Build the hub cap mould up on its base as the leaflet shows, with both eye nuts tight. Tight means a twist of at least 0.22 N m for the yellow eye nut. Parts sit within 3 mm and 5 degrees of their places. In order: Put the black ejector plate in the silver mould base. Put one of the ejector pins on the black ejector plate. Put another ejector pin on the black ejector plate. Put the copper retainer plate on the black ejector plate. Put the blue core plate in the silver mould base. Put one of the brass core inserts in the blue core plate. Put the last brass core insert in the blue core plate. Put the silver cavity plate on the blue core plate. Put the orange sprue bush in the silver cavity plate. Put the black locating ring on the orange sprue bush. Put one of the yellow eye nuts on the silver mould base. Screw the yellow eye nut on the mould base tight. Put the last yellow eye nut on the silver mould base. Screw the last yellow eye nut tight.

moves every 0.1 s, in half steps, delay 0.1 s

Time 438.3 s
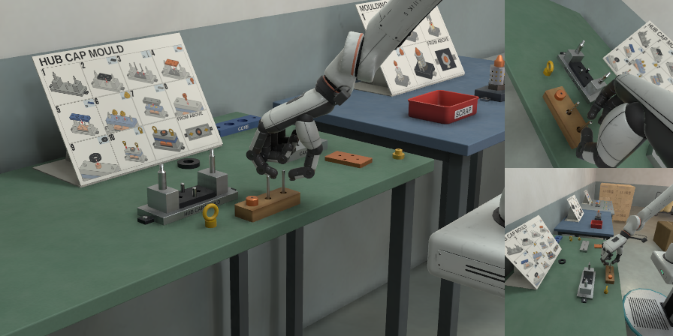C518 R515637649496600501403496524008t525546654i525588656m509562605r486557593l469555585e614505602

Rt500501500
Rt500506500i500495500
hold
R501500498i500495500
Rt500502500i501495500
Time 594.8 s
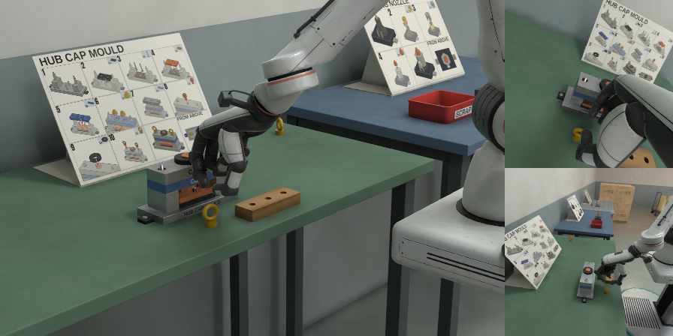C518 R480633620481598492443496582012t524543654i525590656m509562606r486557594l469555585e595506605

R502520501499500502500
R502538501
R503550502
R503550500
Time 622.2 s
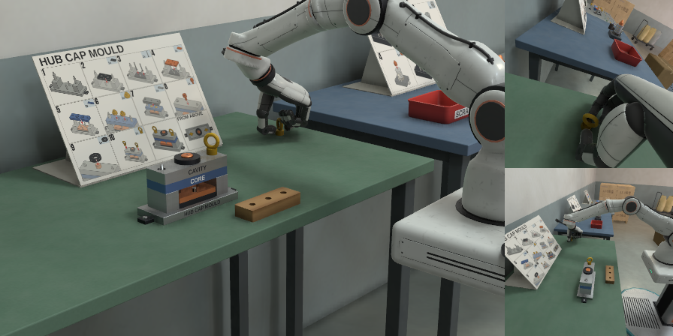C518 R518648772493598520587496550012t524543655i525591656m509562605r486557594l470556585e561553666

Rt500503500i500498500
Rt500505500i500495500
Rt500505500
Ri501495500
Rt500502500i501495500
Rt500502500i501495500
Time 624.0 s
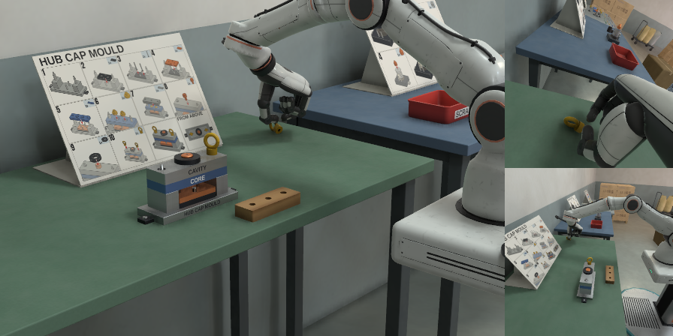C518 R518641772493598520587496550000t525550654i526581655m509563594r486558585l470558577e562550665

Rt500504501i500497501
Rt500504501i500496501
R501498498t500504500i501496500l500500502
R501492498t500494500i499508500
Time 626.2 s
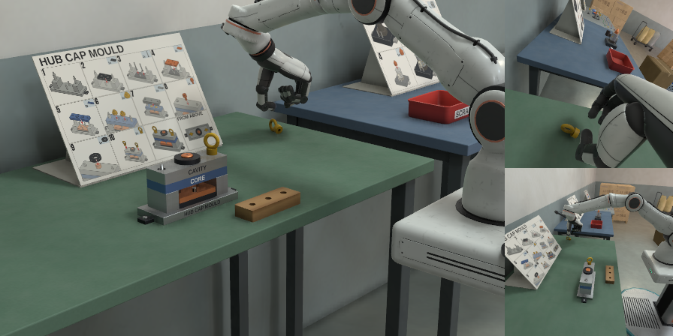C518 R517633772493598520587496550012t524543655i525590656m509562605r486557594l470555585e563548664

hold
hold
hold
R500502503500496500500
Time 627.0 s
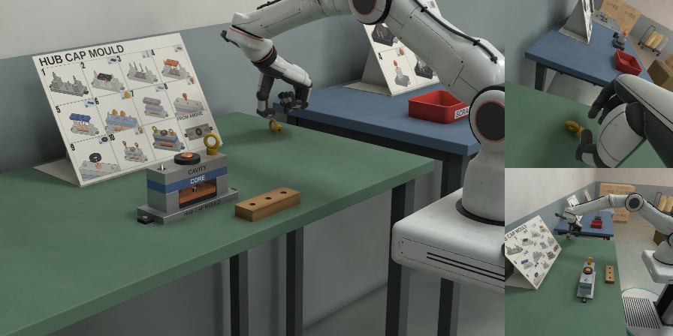C518 R517638774492598519582496557012t524543655i525590656m509562605r486557594l470555585e563548664

R500548503
R501534498
R500520497
R500506497
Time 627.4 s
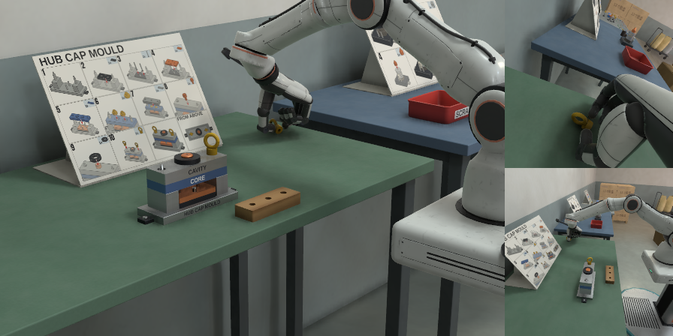C518 R517648775491598519580496560012t524543655i525590656m509562605r486557594l470555585e563550666

R501500498
hold
hold
R501490498
R501480498
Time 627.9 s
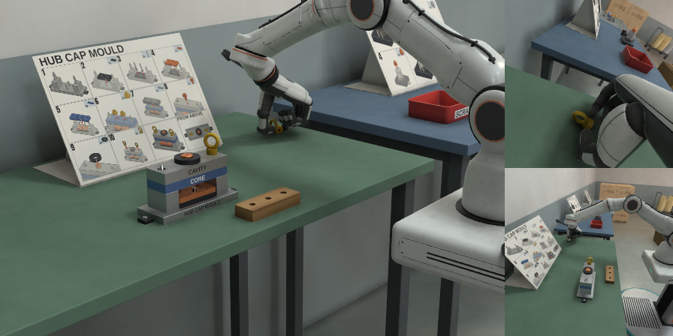C518 R517648775491598519580496560012t524543655i525590656m509562605r486557594l470555585e562551666

R501464498
R501454498
R501450498
R501454498
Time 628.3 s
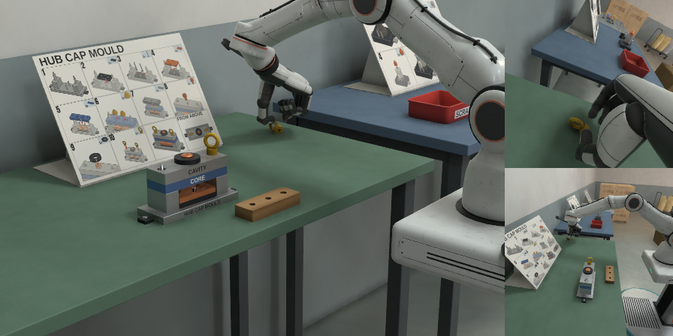C518 R516640775491598519580496560012t524543655i525590656m509562605r486557594l470555585e563548664

R501466498
R501480498
R501492498
hold
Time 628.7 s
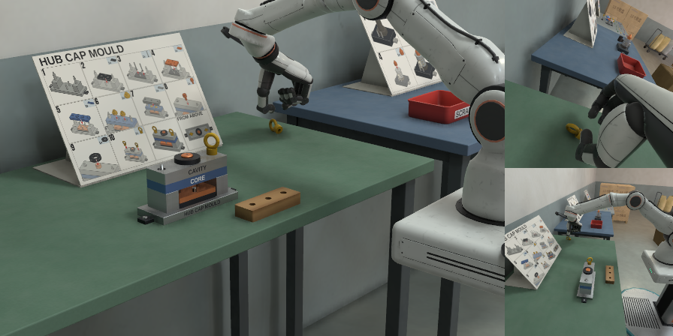C518 R517634775491598519580496560012t524543655i525590656m509562605r486557594l470555585e564545663

hold
R497502508500502500500
R492510514500504500500
R487528520500504500500
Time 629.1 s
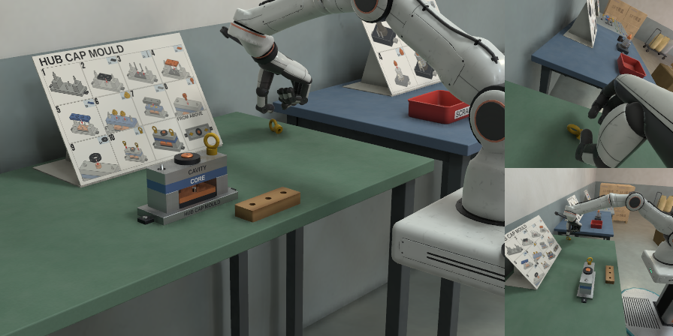C518 R516635776491598519581496559012t524543655i525590656m509562605r486557594l470555585e564547664

R486540522500504500500
R492544514500504500500
R499540504
R501528498
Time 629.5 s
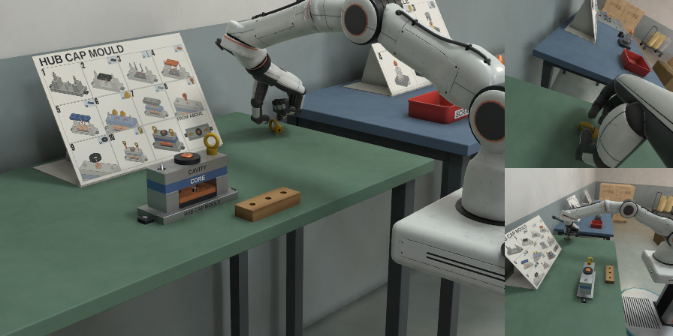C518 R513644780492598519582496556012t524543655i525590656m509562605r486557594l470555585e560558668

R501516498
R501506498
hold
hold
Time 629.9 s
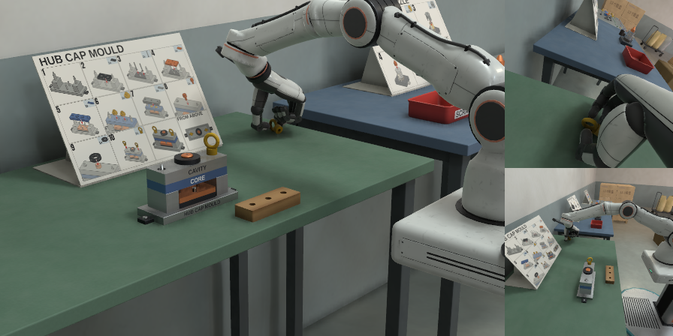C518 R513648780492598519582496557012t524543655i525590656m509562605r486557594l470555585e560560669

hold
Rt500504500i500497500
Rt500506500i501495500
hold
Ri501495500
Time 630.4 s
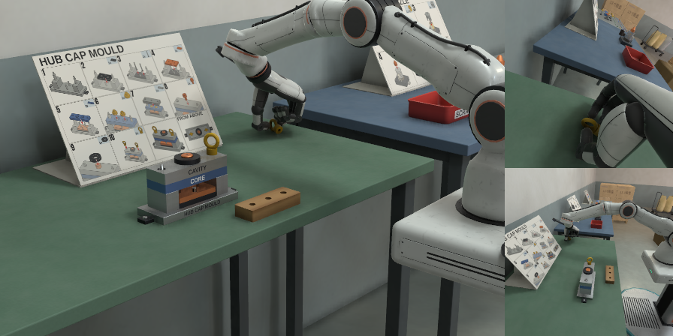C518 R513647780492598519582496557008t524546655i525588657m509562605r486557594l470555585e560560669

Rt500502500i500495500
Ri500495500
Rt500503500i500495500
Rt500503500i501495500
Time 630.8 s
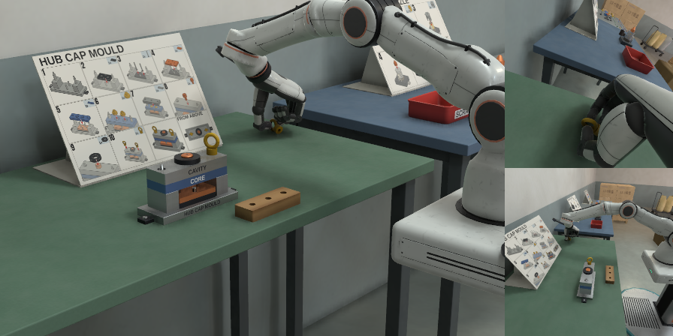C518 R513647780492598519582496557001t525549655i526582657m509562605r486557594l470555585e560560669

Rt500504500i501495500
Rt500504500i501495500
Rt500504500i500496500
Rt500504500
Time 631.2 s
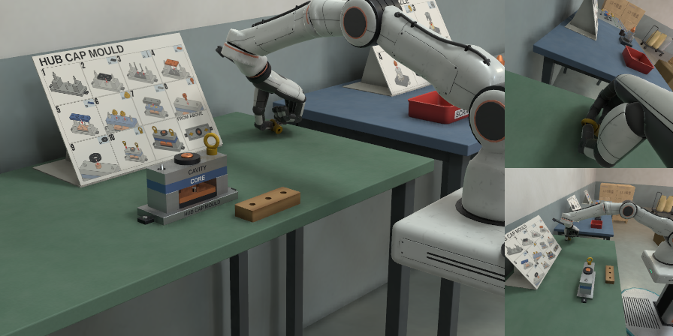C518 R513647780492598519582496557000t525553655i527577657m509562605r486557594l470555585e560560669

Rt500500499i500499500
Rt500501498i500497498m499500498r500501498l500500499
Rm500500496r500500496l500501497
Rt500502499m500499495r500500496l501500496
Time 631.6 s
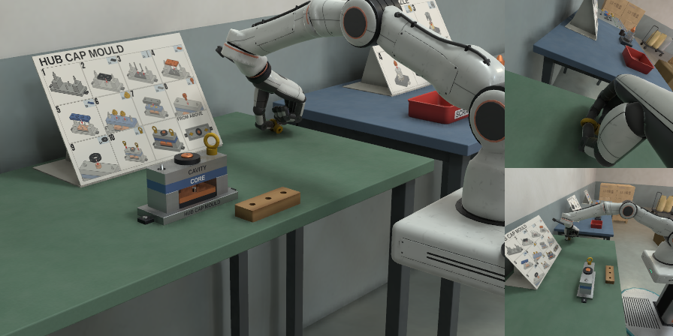C518 R513647780492598519582496557000t524555654i526575657m509561605r486557594l470556584e560560669

Rm500500495r500500496l501501496
R501496498t500503499m500500496r500501497l501501497
R501494498m500501497r499501497l500501497
R501490498
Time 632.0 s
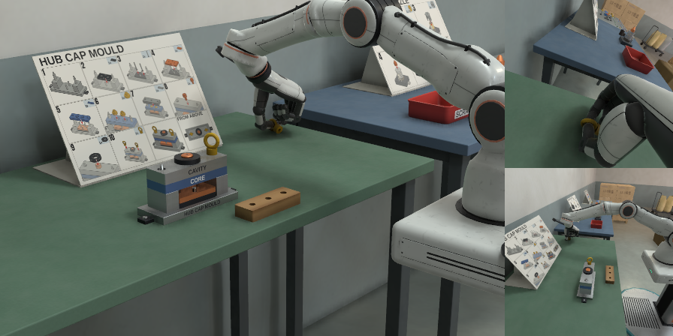C518 R513647780492598519582496557000t524554654i526575657m509562599r486557588l470557580e560560669

R501486498m500501498r499501498
R501484498
R501482498
R501480498r500501499l501500499
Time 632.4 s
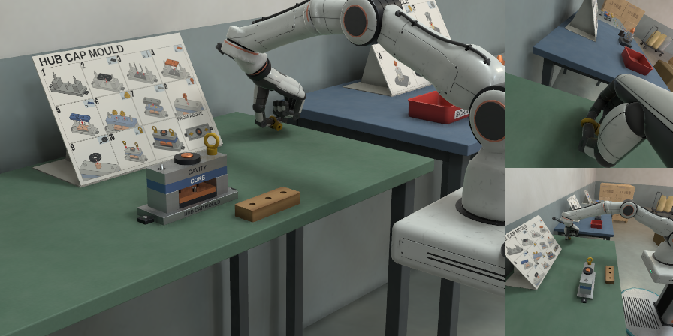C518 R513645780492598519582496556000t524554654i526575657m509563596r486558586l469557578e560559669

R501480498
R501480498i501497499m500500499r500501499
R501482498
R503484500
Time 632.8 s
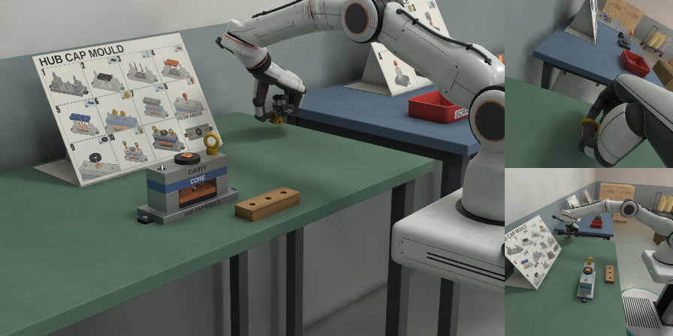C518 R513641780492598519582496557000t524554654i526575657m509563596r486559585l470557577e560557668

R503488500m500500499r500500499l500500499
R501490498
hold
R501496498
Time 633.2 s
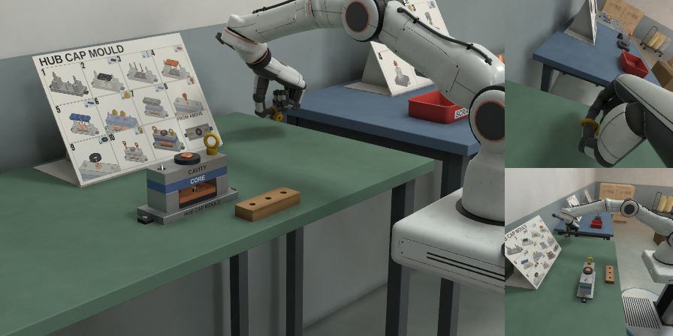C518 R513639780492598519582496556000t524554654i527575657m510563595r486559584l469557576e560557668

hold
hold
R504498495503502500500
R505498491506506502500
R504498485510510503500
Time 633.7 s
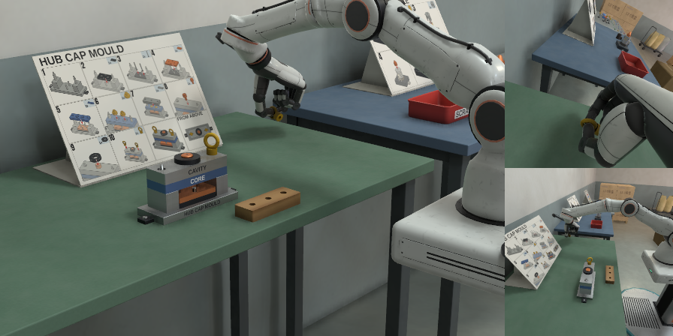C518 R514639779492598521583495556000t524554654i527575657m510563595r486559584l469557576e560556668

R508498481515514504500
R508500476519518505500
R510500475522522504500
R509502472522522504500
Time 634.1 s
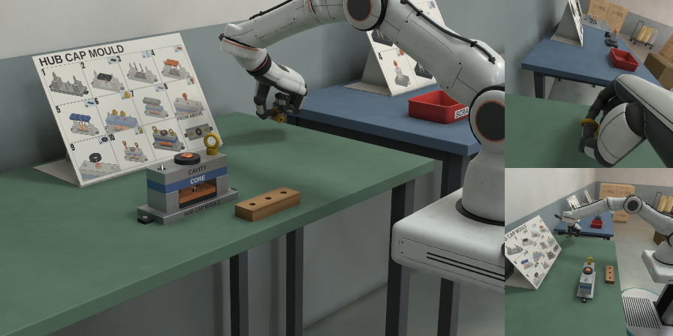C518 R515639776491594534589492545000t524554654i527575657m510563595r486559584l469557576e561551664

R509502472522522504500
R511504473522524504500
R510504475522524504500
R510506475522522504500
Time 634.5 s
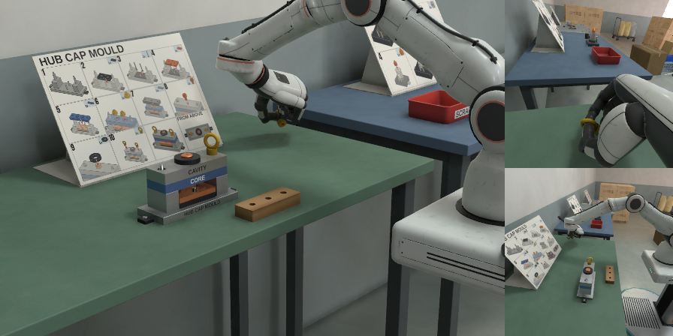C518 R517639771494586551596490527000t524554654i527575657m510563595r486559584l469557576e559548660

R508506473522522504500
R509506472522522504500t501504498r500501499
R510506475520522503500
R510508475520522503500
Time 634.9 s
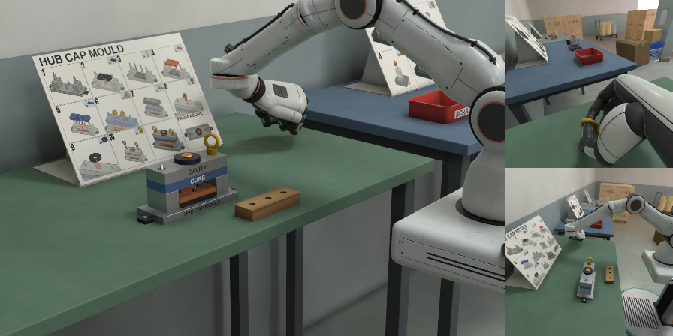C518 R519640766500576565599491510000t524554654i527575657m510563595r486559584l469557576e556549658

R508510476521522506500
R507508478519520505500
R508506481518518503500
R505506486512512501500
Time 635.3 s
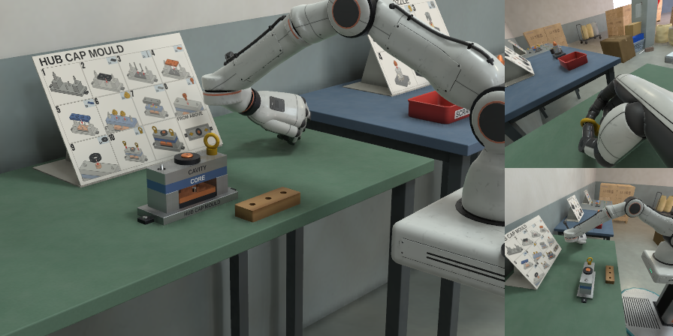C518 R521642762509565575600495493000t525554654i527575657m510563595r486560584l469557576e552552657

R503502492506508502500
hold
hold
R503498500500500500500
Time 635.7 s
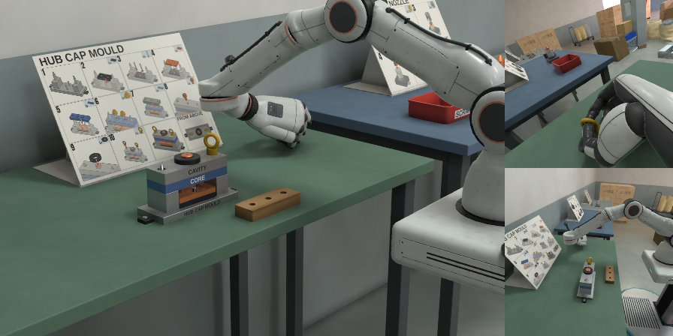C518 R521642761512562578599497487000t525555654i527575657m510563595r486560584l469557576e551555657

R503500500t501502499r500500501l501500501
R501502498i500498499m500499502r500499502
R501504498m499499503r500499503l501500502
Rt500502500i500499499m499499504r500499503l500499503
R503502500r500499503
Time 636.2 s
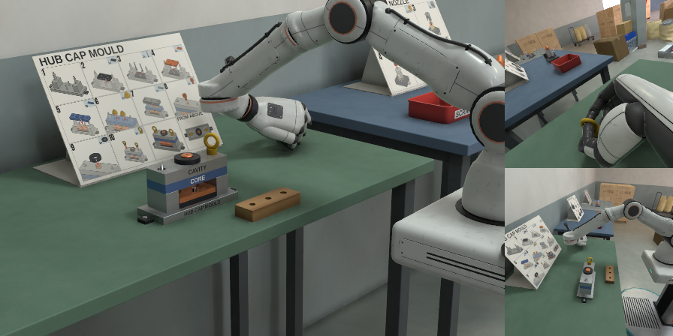C518 R521643761512562578599497487000t525554654i527575657m509562596r486559585l470557577e550555657

Rt500501500m500500503l500499502
R501502498r500500502l501500502
R501498498m500500502
Rm500500502r500500502
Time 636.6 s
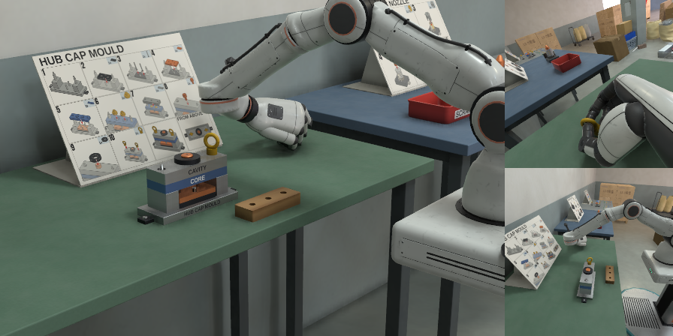C518 R521643761512562578599497487000t525555655i527575657m509561600r486558588l470556580e550556657

R503498500l500500501
hold
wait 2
R501500498496500502500
R501500498490498503500
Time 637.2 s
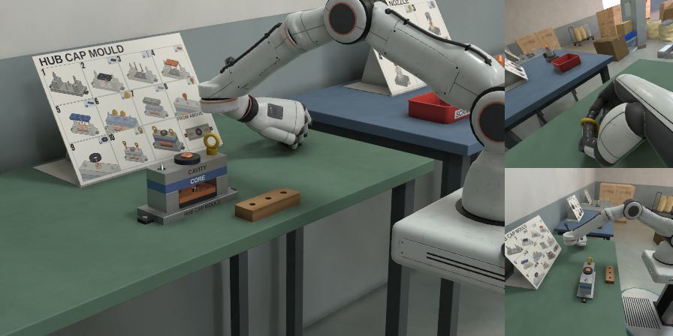C518 R521643761512562577599497487000t525555655i527575657m509561601r486558590l470556581e550556657

R502500501489498501500
R503502500492500501500m500501501
R502504497
R502502494
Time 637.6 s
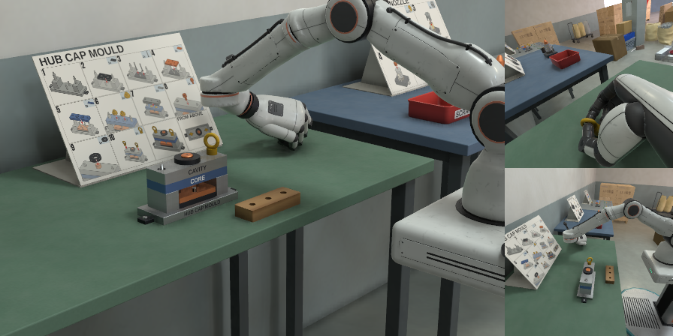C518 R521644760511568573599497488000t525555655i527575657m509561601r486558590l470556582e551555657

R500500490498500499500
R500500487
R500500487
R501500488
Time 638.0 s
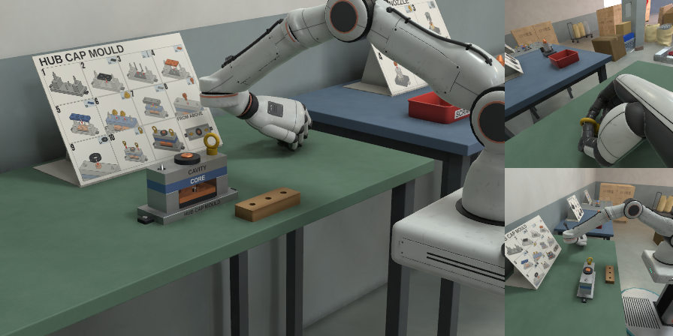C518 R521645759511568572599496488000t525555655i527575657m509562602r486558590l470556582e551555657

R500500490
R501500493
R501500496
hold
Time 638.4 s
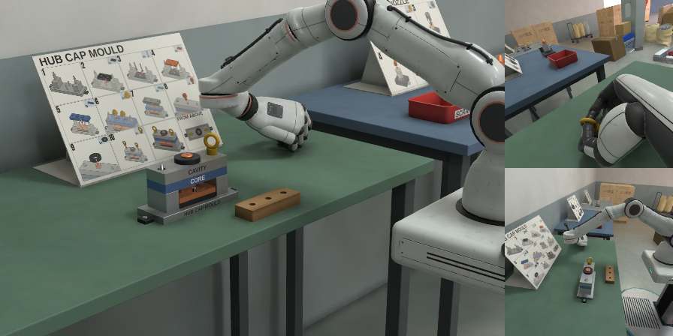C518 R521645757511568572599496488000t525555655i527575657m509562602r486558590l470556582e551554656

hold
R502496497
hold
R501496496
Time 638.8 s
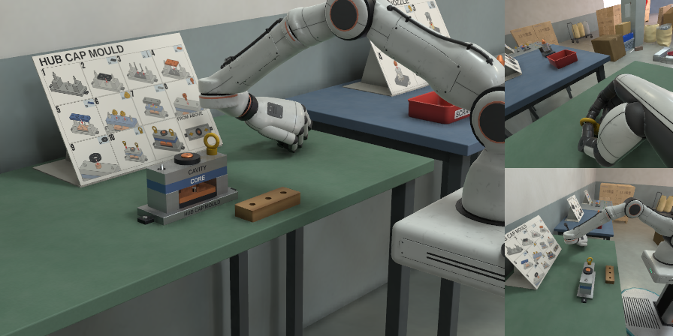C518 R521645756511568572599496488000t525555655i527575657m509562602r486558590l470556582e551553656

R499496492
R500494487
R501496488
R501496488
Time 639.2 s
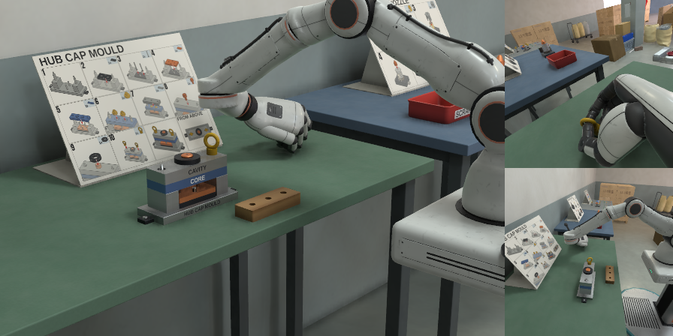C518 R521644755511568572599496488000t525555655i527575657m509562602r486558590l470556582e551552655

R501498488
R500498490
R502498491
R501496493
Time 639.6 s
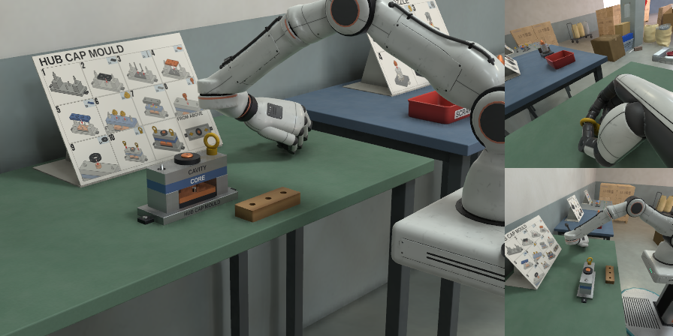C518 R521644752511568572599496488000t525555655i527575657m509562602r486558590l470556582e551551654

R501496493
hold
hold
hold
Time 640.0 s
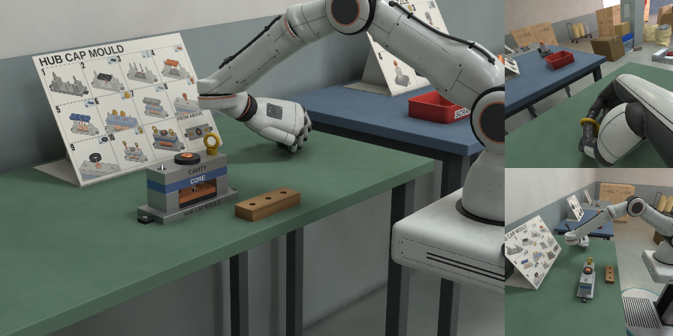C518 R521644751511568572599496488000t525555655i527575657m509562602r486558590l470556582e551550653

R506496499497498500500t499502499i500497499m500500499
R508492496496494499500m500500497r499500498l500500498
R515488491490488497500m500500496r499500497l500501497
R520488488485484496500r500501497
R524488488481480495500
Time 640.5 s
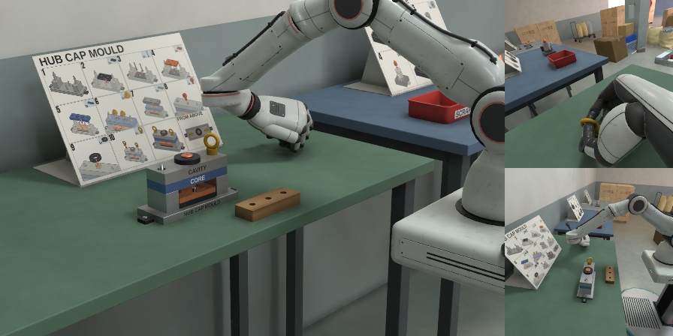C518 R522643750509571570600495493000t524555655i526574657m509562599r486558589l469556580e553547652

R527490488476476494500
R528492486476476494500
R529494485478476493500t500503498m500500498r499500499l501500499
R528494484478476493500t501504498r499500498
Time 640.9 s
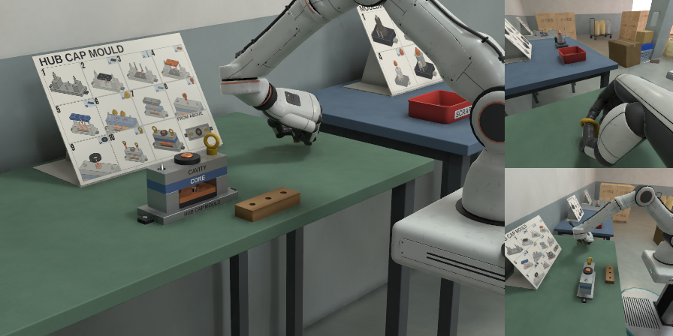C518 R527642747501581558599491512000t524555655i526574657m509562598r486559587l469557579e560536649

R527496485476476494500i501497498m500501497r500500497l501501498
R528498486478478496500r500501498
R528500486479478494500r500501498
R527500485478476493500
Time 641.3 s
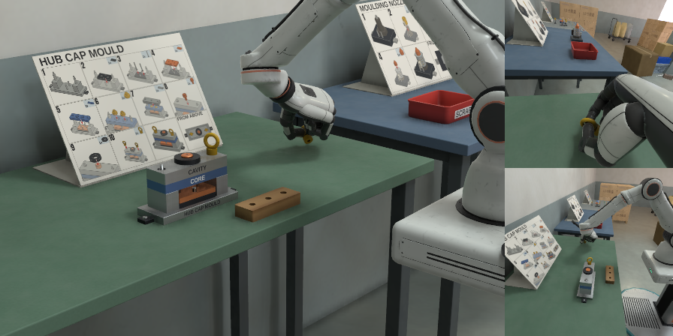C518 R532642743496590544594489531000t525555655i527575657m509563595r486559585l470558577e568528646

R525502487478476493500
R525504487476476494500
R527506488476476494500
R524506488481478495500
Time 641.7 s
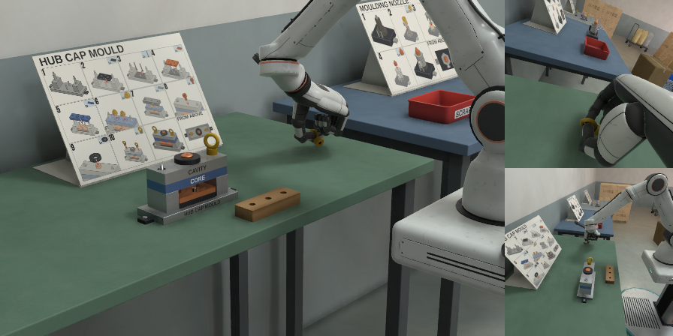C518 R538644740494596526586491550000t525555655i527575657m509563595r486559584l470558576e574523645

R521508489484482495500
R515506491488488496500
R509506495493492499500
R505502496497496500500i500497499
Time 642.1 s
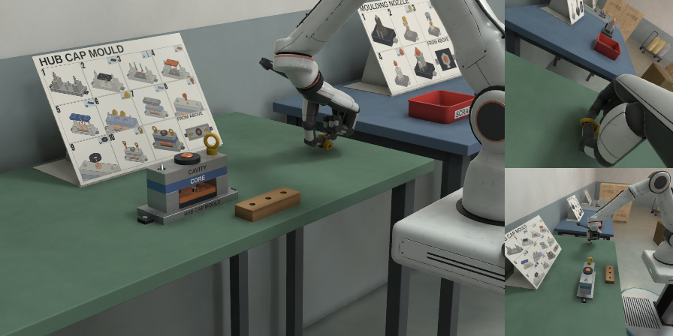C518 R542646737495599513578495562000t525555655i527575657m509563595r486559584l470558576e578520644

Rt500503499r500500501
Rm500499501l500499501
hold
hold
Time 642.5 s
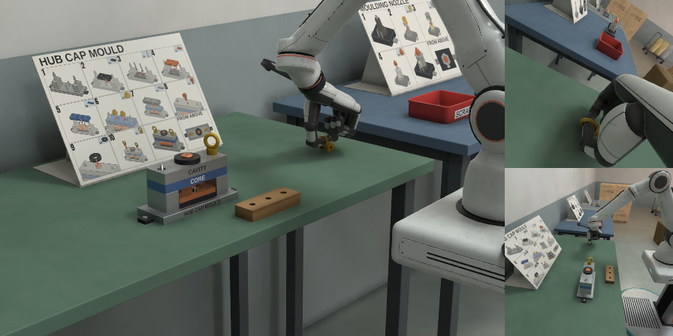C518 R543646736495599512577496564000t525555655i526575658m509563595r486559585l470558577e579520644

R501500498
R501502498
R501502498
R502502501
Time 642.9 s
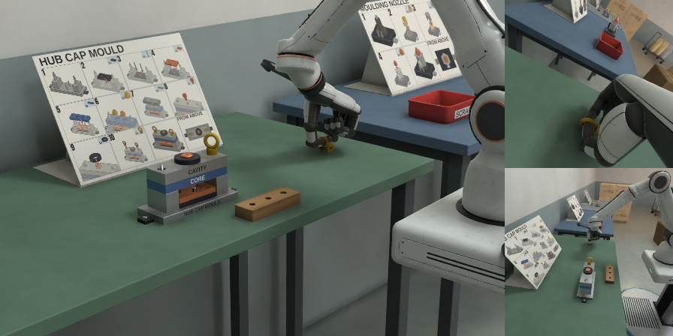C518 R543647736495599512577496564000t524555655i526575658m509562596r486559585l469557577e578520644

hold
R501500498
R501500498
R501500498
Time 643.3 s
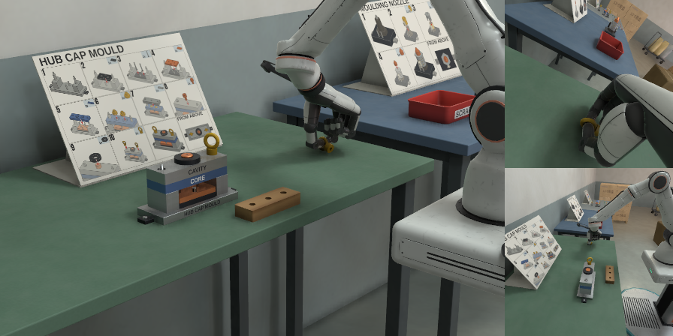C518 R543647736495599512577496564000t524555655i526575658m509562596r486559585l469557577e578520645

R501498498
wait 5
Rt500502499i500498499m500500501
Rt500501499i500499499
Rt500499500i500501500m500500499
Rm500500499
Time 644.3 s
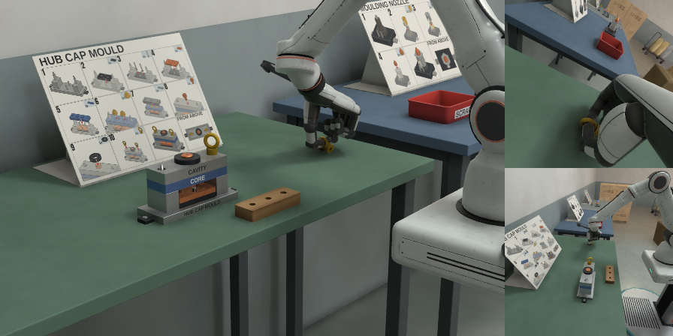C518 R543647736495599512577496564000t524555655i526575657m509562596r486559585l469557577e578520645

Rt500498500i500502500
Rt500497500i499503500
Rt500495500i499505500m500500501
Rt500494500i499508500m500500503r500500503l500500502
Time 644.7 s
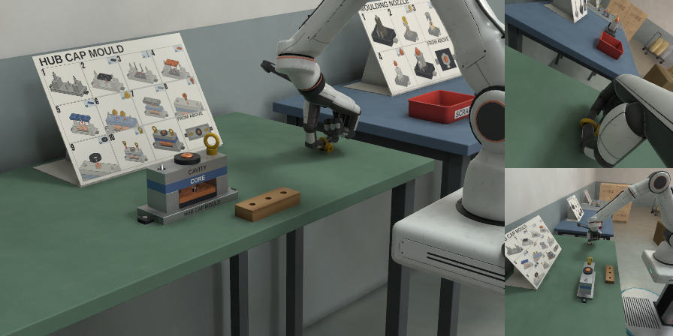C518 R543647736495599512577496564000t524552655i526577657m509562595r486559585l469557577e578520645

Rt500497500i499507499m499502505r500500504l501498504
Rm499502505r499501504l501498504
Rm500500503r500500503l501498504
Rm500500503r500500503l500500503
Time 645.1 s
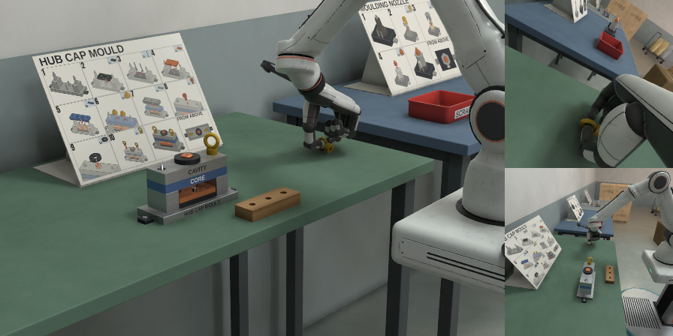C518 R543647736495599512577496564005t524548655i525585657m509563600r486559589l470555581e578520645

Ri500499500m500500503
R501498498497500498500r500499502l500501502
R501498498494500495500m500500502
R500498500489500491500m500499502r500499501
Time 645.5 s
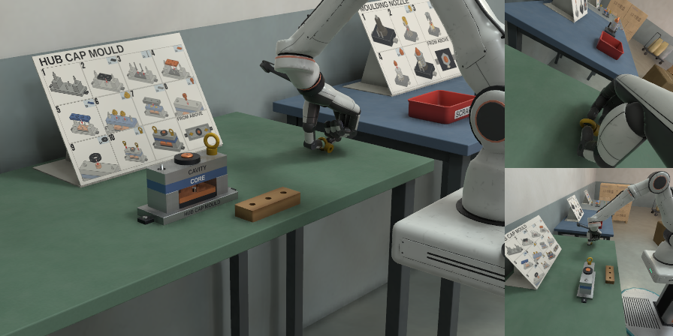C518 R543647736496599510577496564004t524548655i525585657m509563603r486559592l469555584e578521645

R499498502484500488500r500499501l501500500
R500498503479500484500
R500498503475500480500m500500501
R499498502472500478500
